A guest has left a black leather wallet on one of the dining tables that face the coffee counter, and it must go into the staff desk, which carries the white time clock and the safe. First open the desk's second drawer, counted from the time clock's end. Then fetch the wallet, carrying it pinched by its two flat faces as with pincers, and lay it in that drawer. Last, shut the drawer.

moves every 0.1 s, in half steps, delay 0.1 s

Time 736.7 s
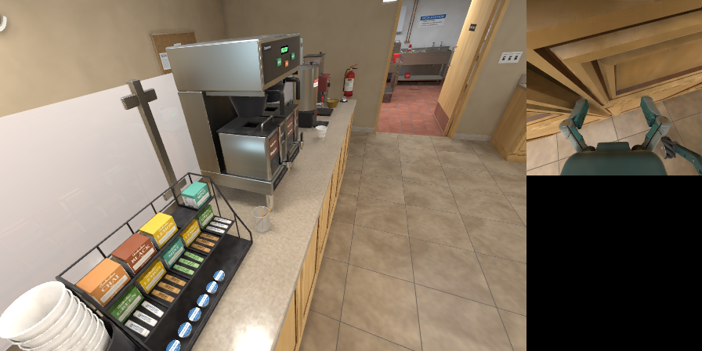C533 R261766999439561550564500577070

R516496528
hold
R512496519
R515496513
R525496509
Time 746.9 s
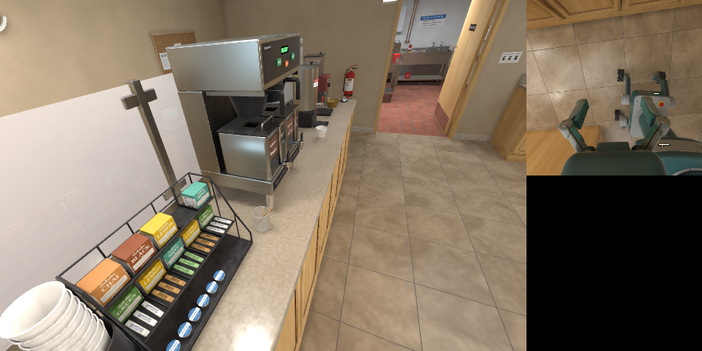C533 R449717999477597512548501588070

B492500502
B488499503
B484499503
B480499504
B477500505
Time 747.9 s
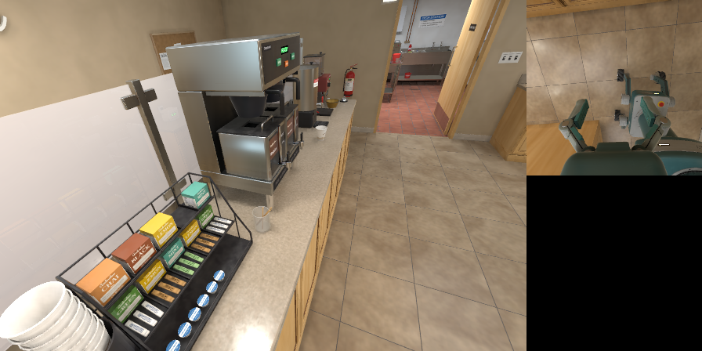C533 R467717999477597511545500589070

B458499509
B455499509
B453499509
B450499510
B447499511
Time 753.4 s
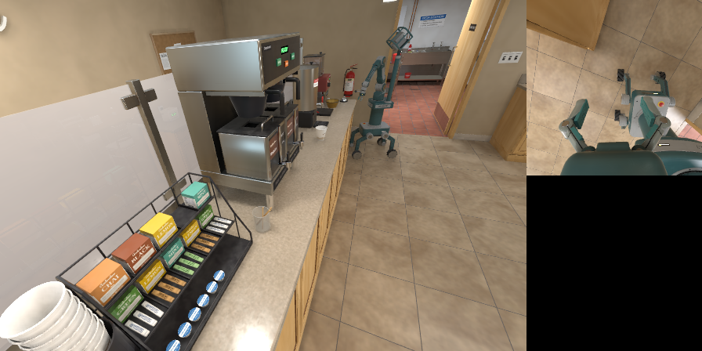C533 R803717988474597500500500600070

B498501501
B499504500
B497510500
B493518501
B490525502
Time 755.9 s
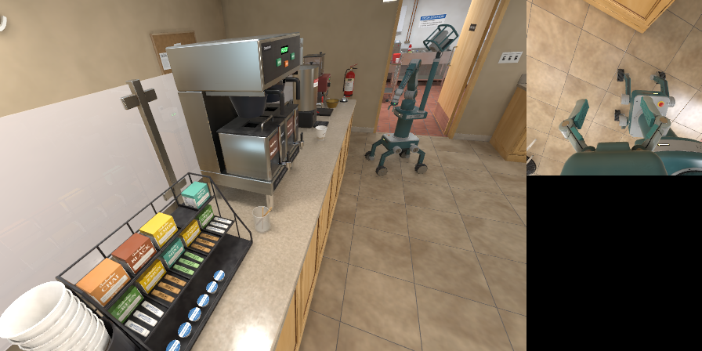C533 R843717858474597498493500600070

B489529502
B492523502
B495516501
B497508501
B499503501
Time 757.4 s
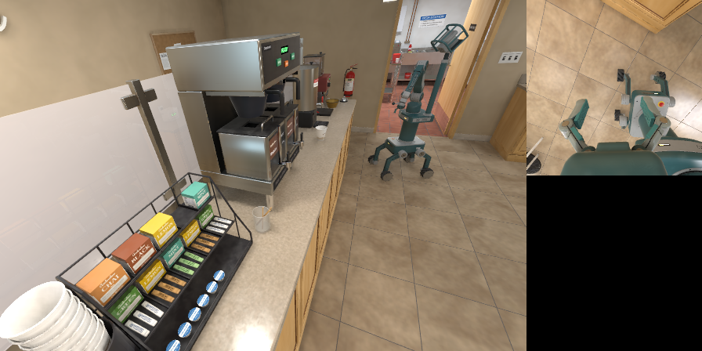C533 R842717829474597497491500600070

B514535505
B515538505
B516540506
B518543506
B519546507
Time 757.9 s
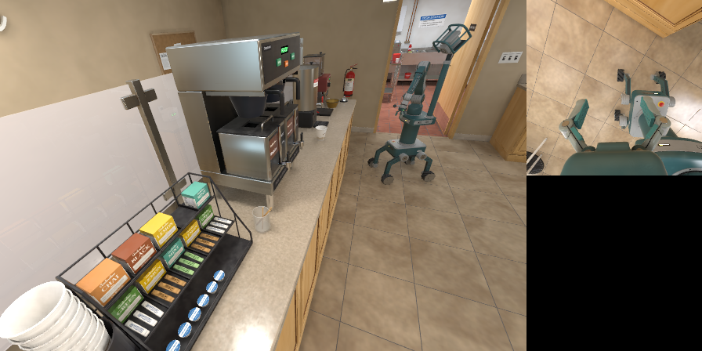C533 R835717807474597497489500599070

B520548507
B520550507
B521553507
B522555508
B523557508
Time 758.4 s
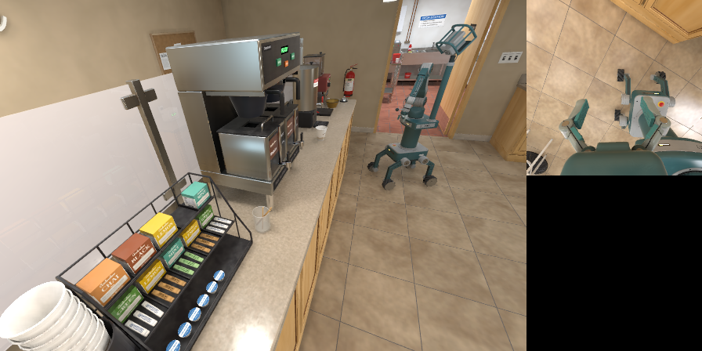C533 R826717777474597496486500599070

B524559509
B525561509
B525563509
B526564509
B526565509
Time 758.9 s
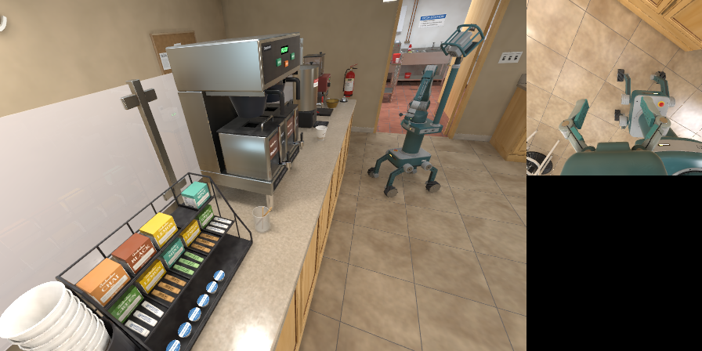C533 R817717741475597495483500599070

B527567510
B527568510
B528569510
B528570510
B528570510
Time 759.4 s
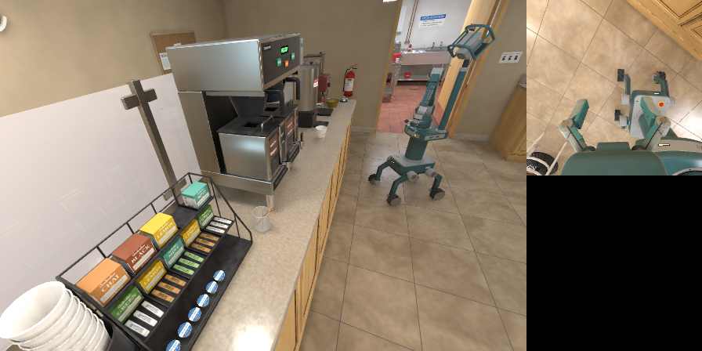C533 R807717700475597494479500598070

B529571510
B529571510
B529572510
B528572510
B529571510
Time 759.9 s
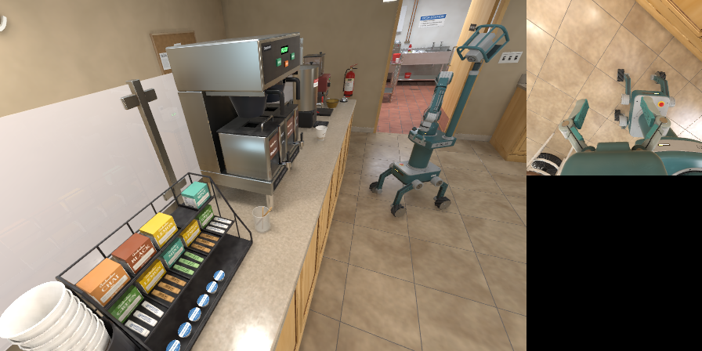C533 R799717657475597493476500597070

B529571510
B529571510
B528571510
B528570510
B528569510
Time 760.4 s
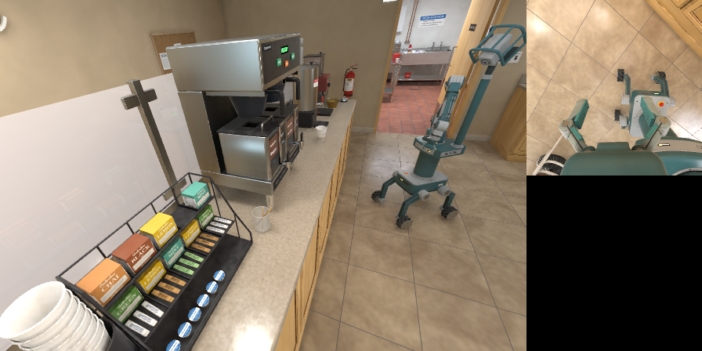C533 R793717614475597493472500596070

B527567510
B527566510
B526565509
B526564509
B525563509
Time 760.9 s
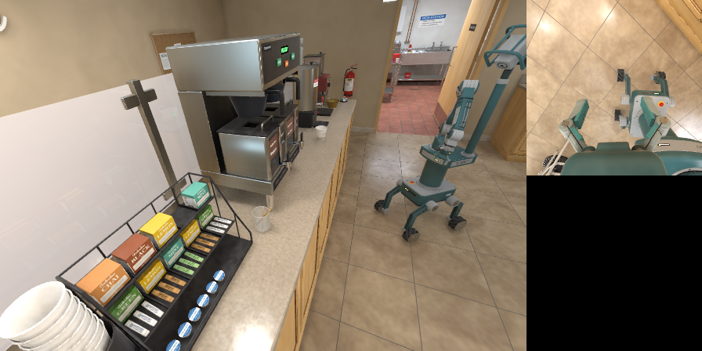C533 R788717573476597492469500595070

B524561509
B523559508
B523557508
B523554508
B522552508
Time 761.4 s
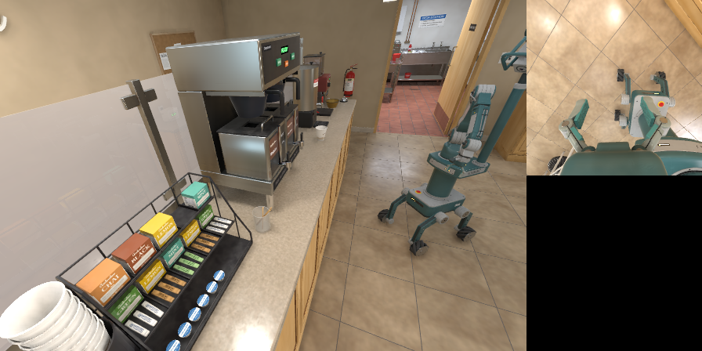C533 R786717537476597491466500594070

B520550507
B519548507
B518545506
B517542506
B516540506
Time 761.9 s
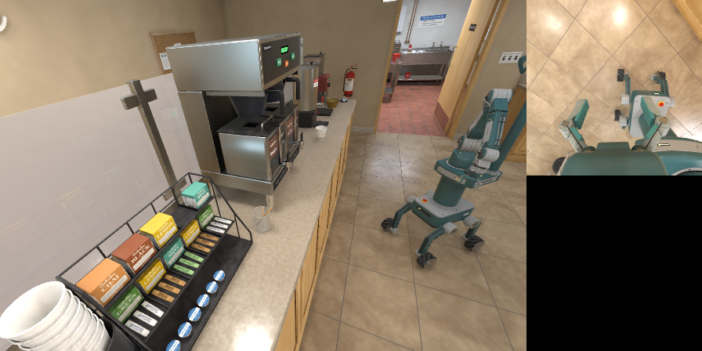C533 R784717507476597490463500593070

B515537505
B514534505
B513531505
B512528504
B510525503
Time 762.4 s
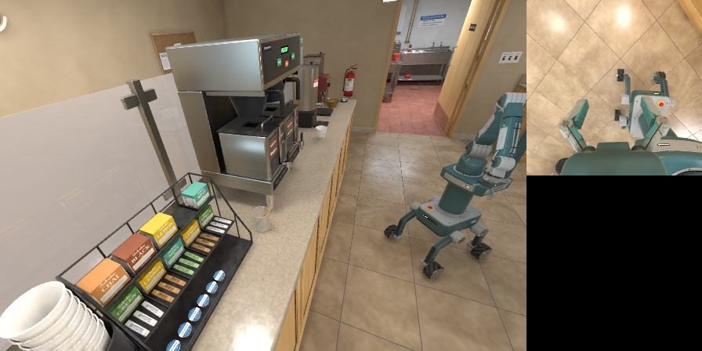C533 R784717486476597490461500592070

B509522503
B508519503
B506515502
B505512502
B503509501
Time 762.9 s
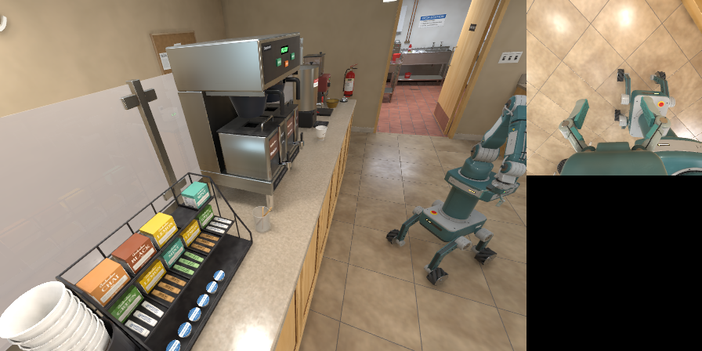C533 R783717474476597490460500592070

B502506501
hold
B503502501
B506504502
B511508504
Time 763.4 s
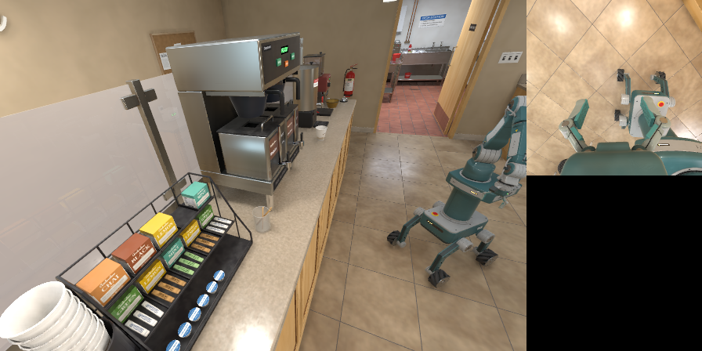C533 R783717471476597489460500592070

B515512506
B520516509
B524520511
B528523512
B532525513
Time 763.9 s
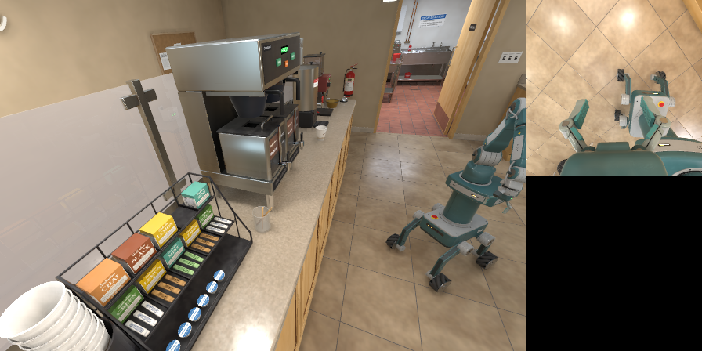C533 R779717458477597489457500590070

B536528515
B539531517
B542534518
B545536519
B548539521
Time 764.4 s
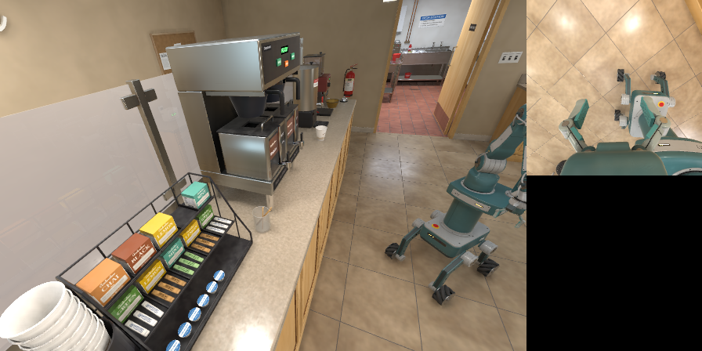C533 R771717432477597487452500588070

B551541522
B553543523
B554544523
B555545524
B556546525
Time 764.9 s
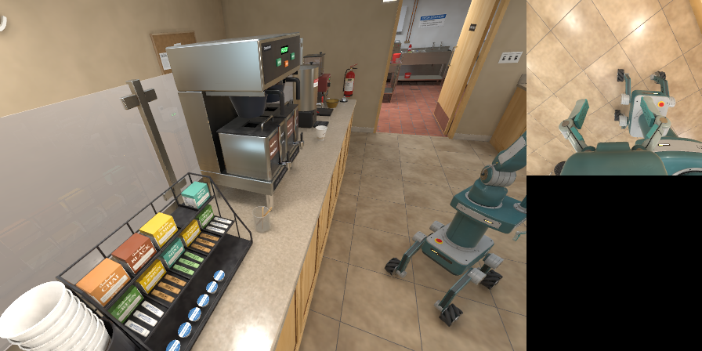C533 R763717395479597485445500583070

B557547525
B558547525
B558547525
B558547525
B557547525
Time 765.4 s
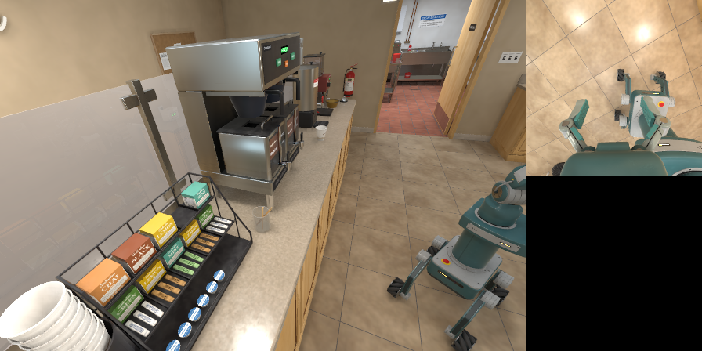C533 R758717354480597484437500578070

B556546524
B555544524
B553543523
B550541522
B548539521
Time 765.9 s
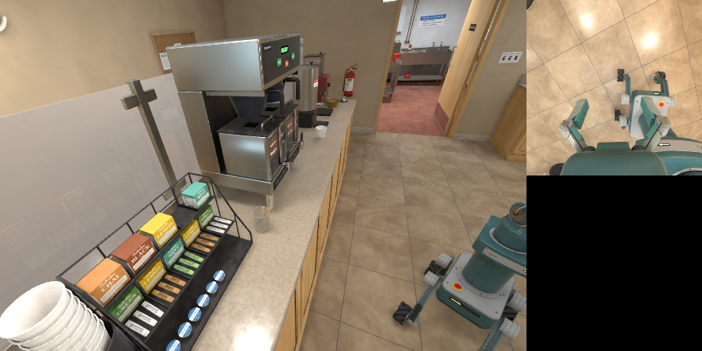C533 R757717315482597482430500572070

B546537519
B543534518
B539532517
B536529516
B532526514
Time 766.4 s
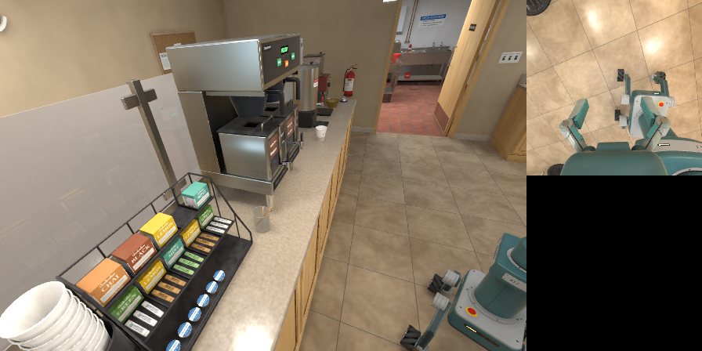C533 R759717284483597481426500567070

B529522512
B524519510
B520515509
B515512507
B511509505
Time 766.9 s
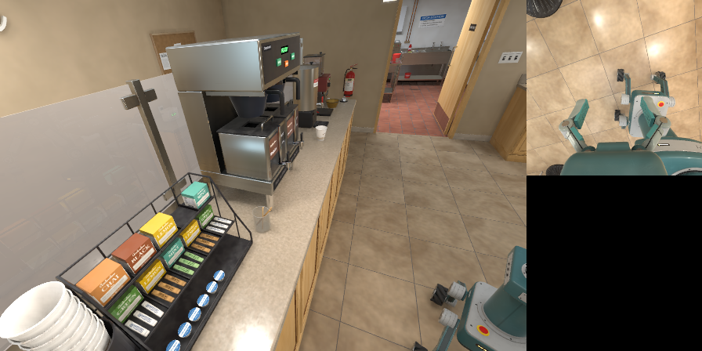C533 R760717266484597480423500564070

B507505503
hold
hold
hold
hold
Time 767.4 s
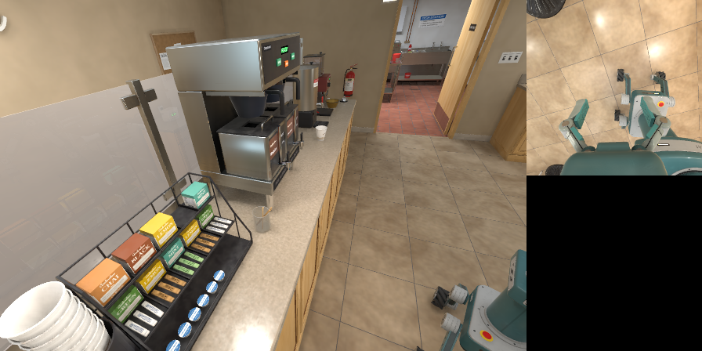C533 R761717263484597480422500563070

hold
hold
B504502502
B510506504
B517511506
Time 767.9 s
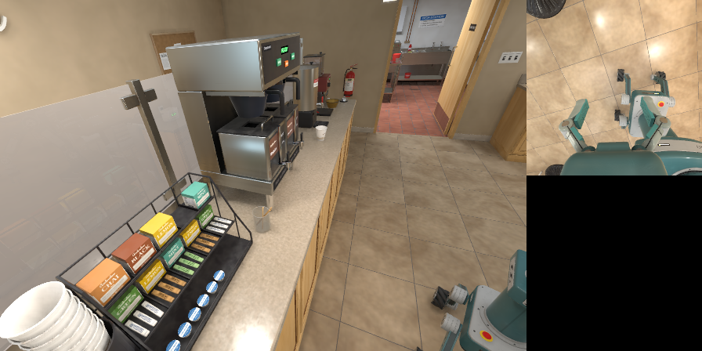C533 R761717261484597480422500563070

B522515509
B527518511
B533522513
B538525515
B543528518
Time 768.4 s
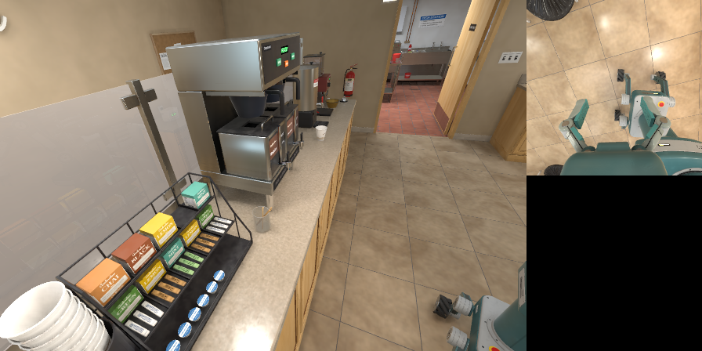C533 R762717242485597479419500559070

B547531519
B550533520
B553536522
B556538523
B558539524
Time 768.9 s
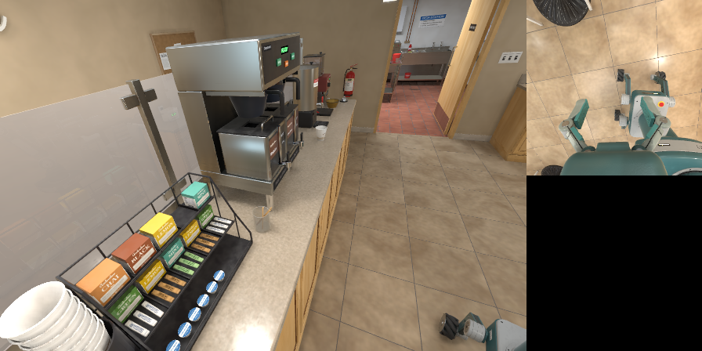C533 R767717209487597478415500553070

B559540524
B560540524
B561540525
B560540525
B559540524
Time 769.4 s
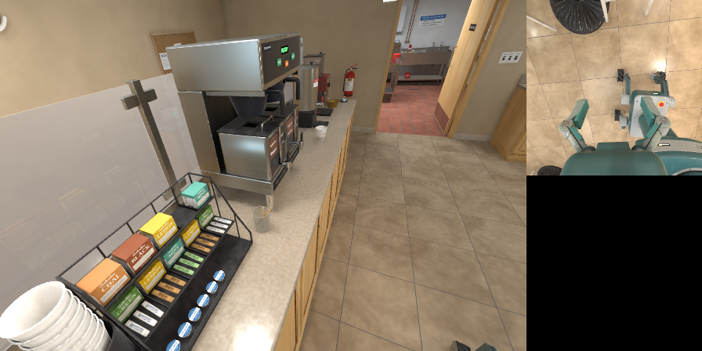C533 R776717170489597477410500544070

B557539523
B555537522
B552534521
B548532520
B544530519
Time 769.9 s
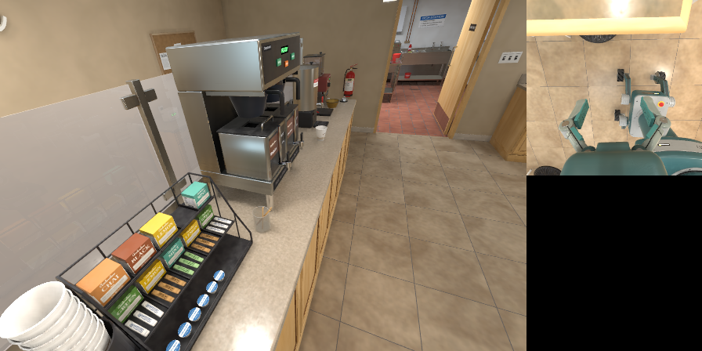C533 R786717136491597476407500537070

B540527517
B536524515
B531520512
B525516510
B519512508
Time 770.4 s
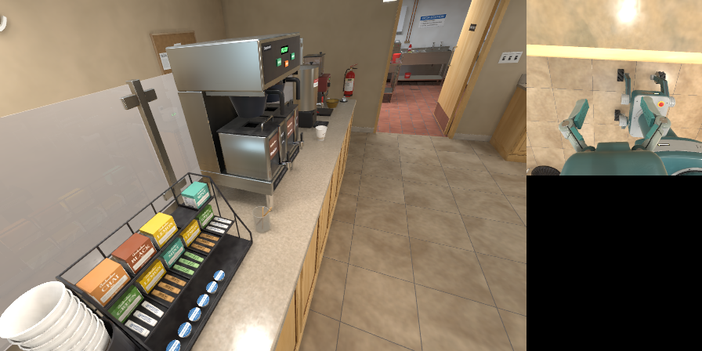C533 R795717116492597476405500532070

B512508505
B506504502
hold
hold
hold
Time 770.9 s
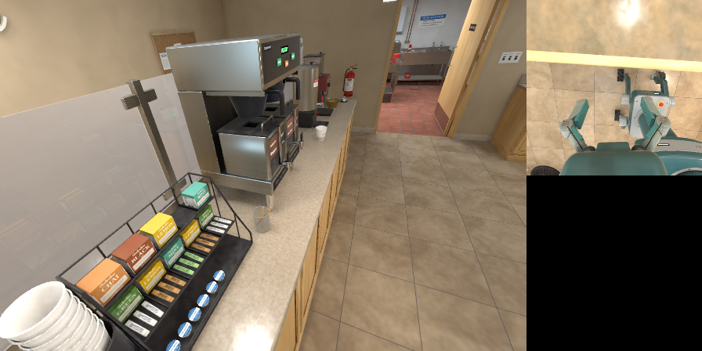C533 R796717112492597475405500531070

hold
hold
R494502489500500500481
R488506474500502500500
R480514452500504500500
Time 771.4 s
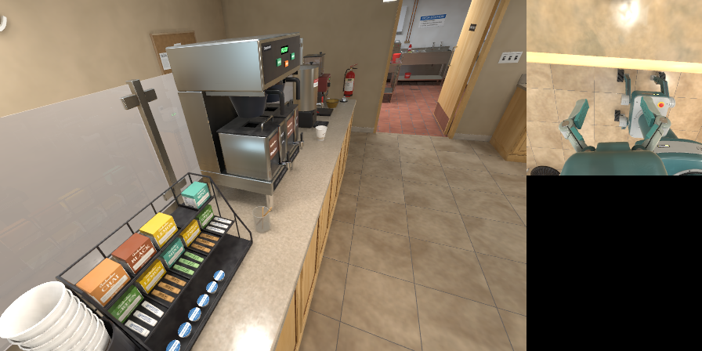C533 R795718109492597476405500532065

R472522431500504500500
R466526417500504500500
R464528411500506500500
R463528410498506501500
R463528410497506500500
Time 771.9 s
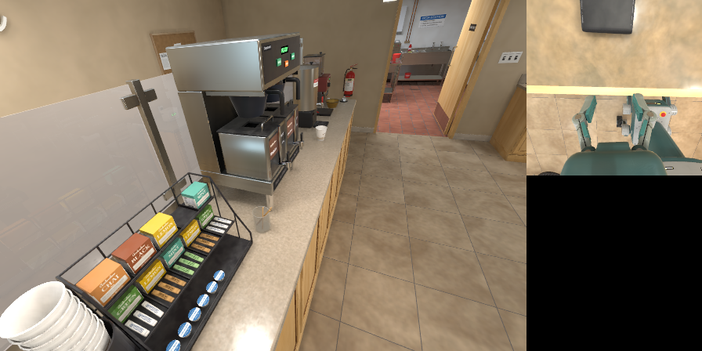C533 R787726087491597477407500536051

R463526410497504500500
R463526410498504501500
R464526411498506501500
R463528410
R463528410499506498500
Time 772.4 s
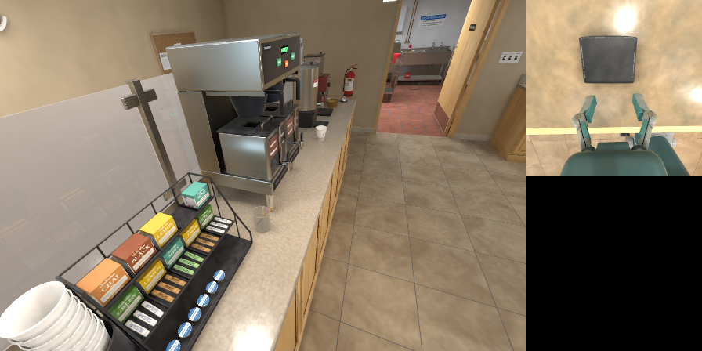C533 R778734062489597477408500540051

R463528410499506498500
R464526414498506501500
R467524422498504501500
R476516443
R486508465497502500500
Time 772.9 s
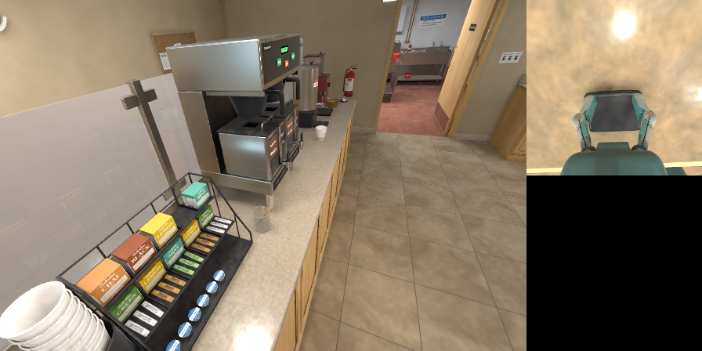C533 R769741040489597478410500544051

R495500484
hold
hold
hold
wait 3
R500504503
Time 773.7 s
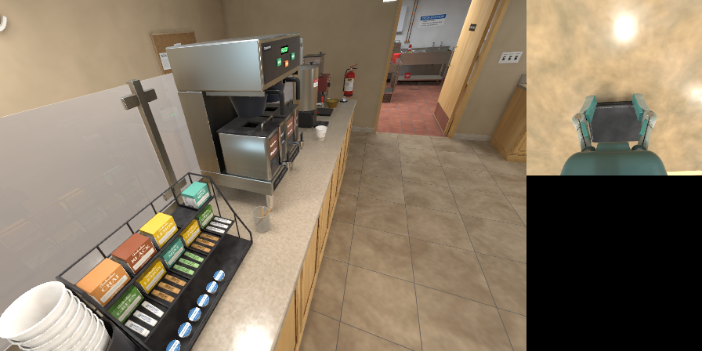C533 R769742038489597477411500545051

R500516503
R501530504
R502538506
R507532515
R513520523500498500500
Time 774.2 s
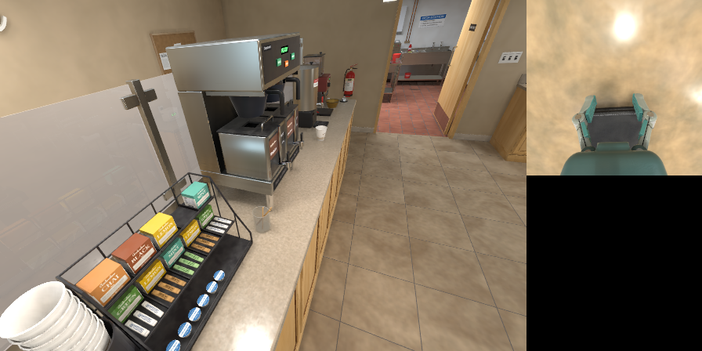C533 R769750039489597477411500545051

R521506540500494500500
R529498556500494500500
R533496568
R533496575
R534496580
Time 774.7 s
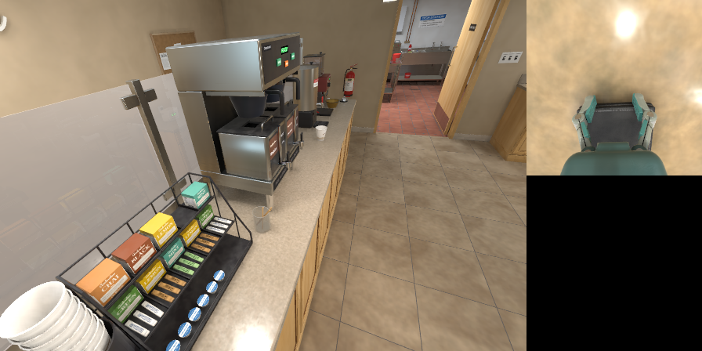C533 R777752054489597476409500542051

R536496579
R536496579
R535496577
R533496575
R530496568
